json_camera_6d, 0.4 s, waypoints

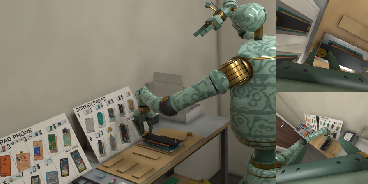R 315 -297 1894, -75 66 -2, -13 -12 98, 110. L 46 213 1974, 9 95 30, 88 7 -48, 38. Base. Camera 1705, -8 -95 -29
{"right": {"position": [0.315, -0.297, 1.894], "rotation": [-0.644, -0.746, -0.172, -0.129, -0.116, 0.985], "gripper": 0.110}, "left": {"position": [0.046, 0.213, 1.974], "rotation": [0.472, -0.304, 0.827, 0.877, 0.067, -0.476], "gripper": 0.038}, "base": [0.000, 0.000, 0.000]}

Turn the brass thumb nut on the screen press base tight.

{"right": {"position": [0.316, -0.297, 1.893], "rotation": [-0.643, -0.746, -0.172, -0.128, -0.116, 0.985], "gripper": 0.110}, "left": {"position": [0.046, 0.214, 1.974], "rotation": [0.808, -0.243, 0.536, 0.582, 0.196, -0.789], "gripper": 0.024}, "base": [0.000, -0.001, 0.000]}
